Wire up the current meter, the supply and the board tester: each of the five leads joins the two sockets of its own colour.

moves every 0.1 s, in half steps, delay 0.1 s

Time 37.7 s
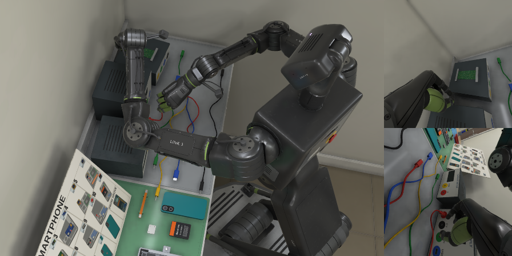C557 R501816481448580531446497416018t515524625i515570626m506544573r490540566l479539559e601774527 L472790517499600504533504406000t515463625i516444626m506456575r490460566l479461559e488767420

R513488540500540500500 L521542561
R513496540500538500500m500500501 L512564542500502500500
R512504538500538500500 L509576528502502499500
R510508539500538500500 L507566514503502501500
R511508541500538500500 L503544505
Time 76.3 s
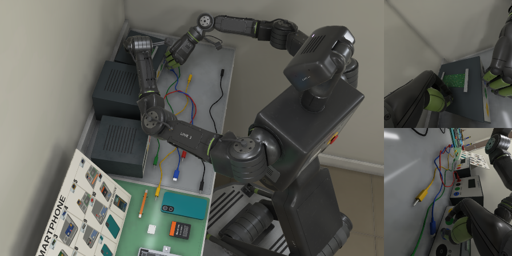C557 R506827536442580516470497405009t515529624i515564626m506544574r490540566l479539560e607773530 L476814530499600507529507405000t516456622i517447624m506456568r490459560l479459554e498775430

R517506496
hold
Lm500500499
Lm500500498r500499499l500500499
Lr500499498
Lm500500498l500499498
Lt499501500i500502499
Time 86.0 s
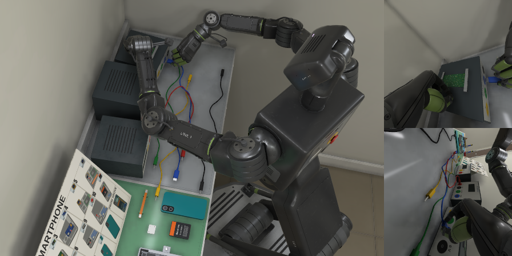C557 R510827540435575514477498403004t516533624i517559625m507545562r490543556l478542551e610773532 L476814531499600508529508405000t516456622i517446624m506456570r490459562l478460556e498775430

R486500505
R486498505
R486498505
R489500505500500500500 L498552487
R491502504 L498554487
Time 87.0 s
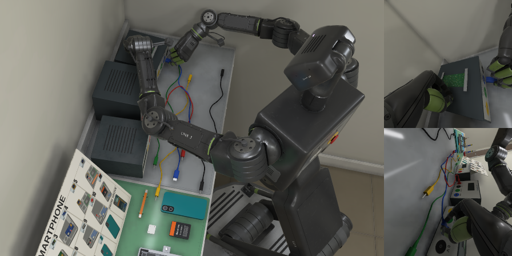C557 R508826540435575514477498403003t518534624i516560625m507545563r490543556l478542551e608772531 L476814531499600508529508405000t516456622i517446624m506456570r490459562l478460556e498775430

Rt504544474i510457471m500500501
hold
Rt503541476i510455470m500500499r500500499l500501499
Ri511453469
Rt502537478i511452468
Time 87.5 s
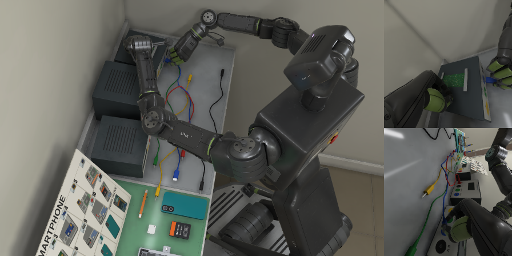C557 R508826541435575514477498403000t519539623i515563626m507545563r490543556l478542551e607772531 L476814531499600508529508405000t516456622i517446624m506456570r490459562l478460556e498775430

hold
R495502503500498500500
R495502506500494500500
R493500507500492500500
R491500508500492500500t501536479i511451468
R492500510500492500500
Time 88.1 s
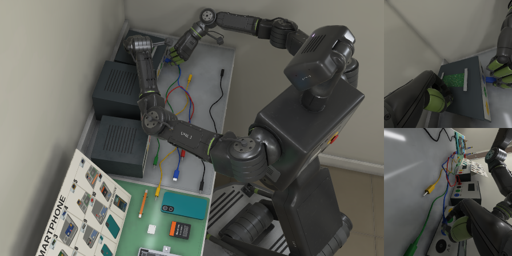C557 R508826541435575511481498402000t519539622i515564625m507545563r490543556l478542551e604772529 L476814531499600508529508405000t516456622i517446624m506456570r490459562l478460556e498775430

R492500510500492500500t500535480i512450467
R491500508500494500500
hold
Rt500533481i512448466
hold
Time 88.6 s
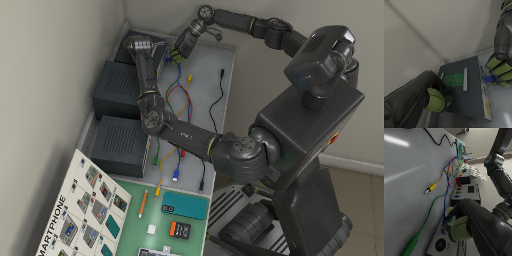C557 R508826542434575507487497401000t519541622i515565625m507545563r490543556l478542551e600771528 L476814531498600508529508405000t517456622i517446624m506456570r490459562l478460556e498775430

hold
R491502504
R489502505t499533481
R487500506
R487500509
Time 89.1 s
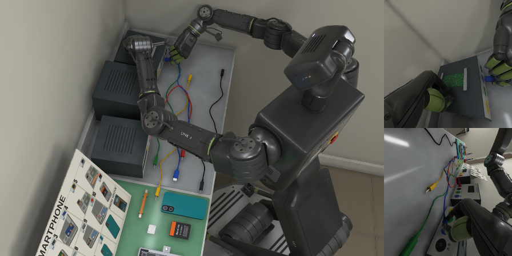C557 R507826543435575507487497401000t519541622i515565625m507545563r490543556l478542551e599771527 L476814531498600508529508405000t517456622i516446624m506456570r490459562l478460556e498775430

R486502507
R486502507t498532482i511447465
Lt499499500i501506499
Lt499497499i501507498
Lt499496499i501508498m500500499r500500499
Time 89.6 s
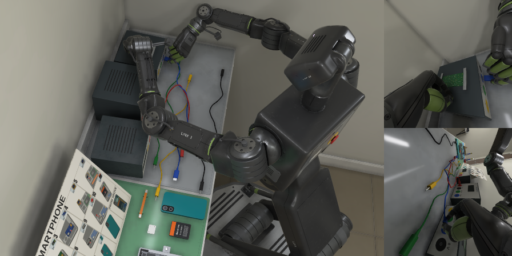C557 R507826544435575507487497401000t518541622i516566626m507545563r490543556l478542551e597771526 L475814531498600508529509405000t517456622i516445624m506456570r490459562l478460556e498775430

Lt500495499i502509497l501500499
Lt500494498i502510496
Rt498531482i511447464 Lt500493498i502511496m500500499r500500499
Lt500492497i502513495m500500498r500499498l500499499
Lt500491497
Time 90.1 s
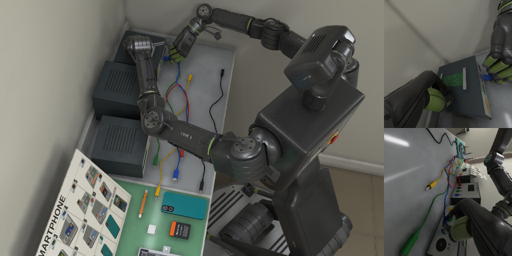C557 R506826544435575507486497401000t517541622i515565625m507545563r490543556l478542551e597771526 L475814531498600508530508405000t517455622i516445624m506456569r490459561l479460555e498775430

Lt500490496i502515494m500500498r500499498l500499499
Lt500489496i503516494m500500498l500500499
R490500500 Lt501488495i503517493m500500498r500500498l500500498
Li503518493m500500498r500499498
Rt497531483i511447464 Lt501487494i503519492m500500498l500499498
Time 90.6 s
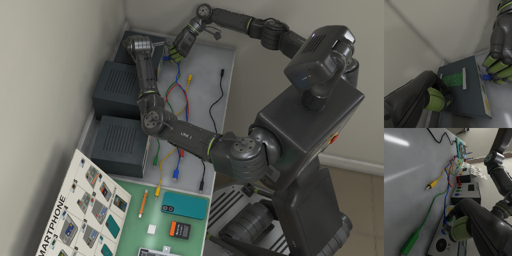C557 R506826544435575507486498401000t517541622i515566625m507545563r490543556l478542551e597771526 L475814531498600508529508405000t516455622i516445624m507456566r490458558l478459553e498775430

Li503517493m500499498r500499498
Lt500489495i502516493
Lt500490496i500514494m500500499
Lt502491497i502513495m500500499
Ll500500499
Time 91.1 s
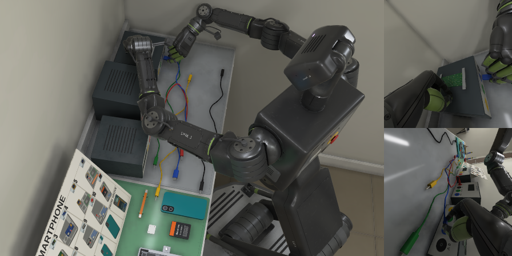C557 R506826545435575508486498401000t515540622i516565625m507545563r490543556l478542551e597771526 L475814531498600508529508405000t516455622i518447624m507455564r490457556l478458551e498775430

hold
hold
Lt501492497i501512495
hold
hold
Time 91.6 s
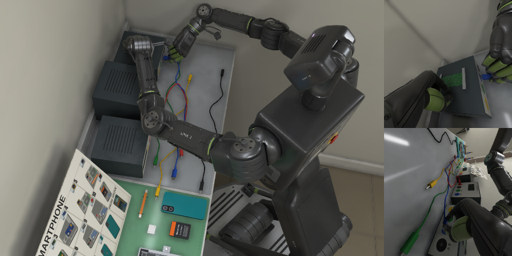C557 R506826545435575508486498401000t515540622i516565625m507545563r490543556l478542551e597771526 L475814531498600508529508405000t515455622i517446624m507455563r490457556l478458551e498775430

Li502513495
Lt503490496i503515494
Lt503489495
hold
Lt501488495i501516493
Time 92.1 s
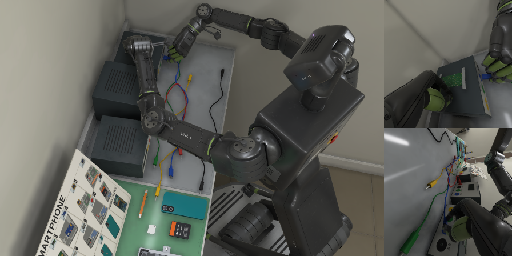C557 R506826545435575508486498401000t515540622i516565625m507545563r490543556l478542551e597771526 L475814531498600508529508405000t516455622i519446624m507455563r490457556l478458551e498775430

Lt501486494i501517492
Lt502485494i502519492
R492500498 Li503518492
R490500500500502500500
R488500501 Lt502487494i502517492
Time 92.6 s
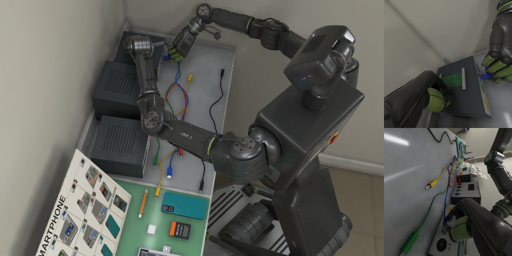C557 R506826545435575508485498401000t515540622i516565625m507545563r490543556l478542551e596771526 L475814531498600508530508405000t515455622i519447624m507455563r490457556l478458551e498775430

R487502502501504502500 Lt502489495i500515493
R485502503501504502500 Lt502490496i500514494
R483502504500504500500 Lt504489496
R483502504500504500500 Lt505487495i503516493
hold
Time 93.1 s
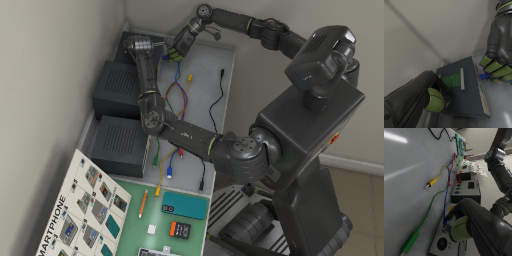C557 R505826545435576510482498402000t514540622i516564625m507545563r490543556l478542551e596771526 L476814531498600508529508405000t513455621i517447623m507455563r490457556l478458551e498775430

hold
Lt504488495
hold
R486502500t501532482
R482502503501502502500
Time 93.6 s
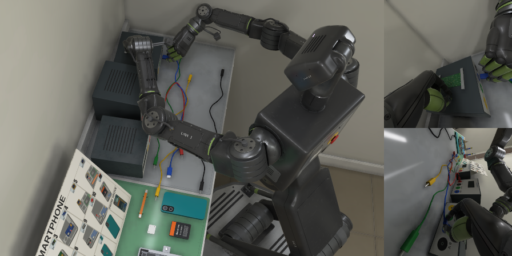C557 R505826546435575510481498402000t514539622i516564625m507545563r490543556l478542551e596771526 L476814531498600508529508405000t513455621i517447624m507455563r490457556l478458551e498775430

R480500502
R478500503t507538476i509452472
R475502505501502502500
R473502504501504502500
R477504502t502532480i510447469
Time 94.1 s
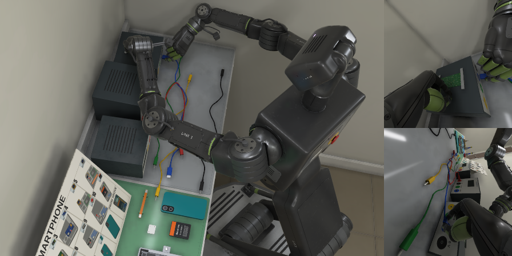C557 R504826546435575511481497402000t520545620i515569626m507545563r490543556l478542551e593770524 L476814531498600508529508405000t513455621i517447624m507455563r490457556l478458551e498775430

Rt501531480i511447469
hold
hold
R487500502
R493500500
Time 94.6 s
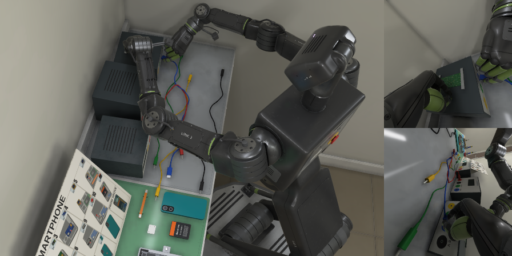C557 R503827546435575511480498402000t522547619i515570626m507545563r490543556l478542551e592770524 L475814531498600508529508405000t513455621i517447624m507455563r490457556l478458551e498775430

R496502501
R498502501t500523487i508456481
Rt500508496i502484496
Rt500499500i500501500
Rt500499500i500503500
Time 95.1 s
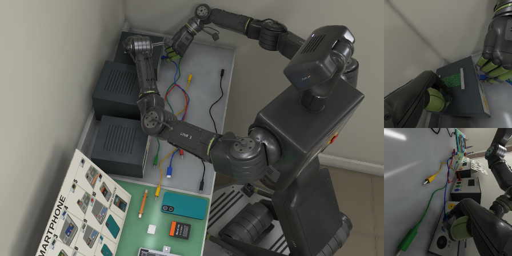C557 R503826546435575512480498402000t521545620i514569626m507545563r490543556l478542551e595771525 L475814531498600508529508405000t513455621i517447624m507455563r490457556l478458551e498775430

R497502502
hold
R500502500499500498500t500500499
R508502497498502494500
R517502496497502492500e526494516
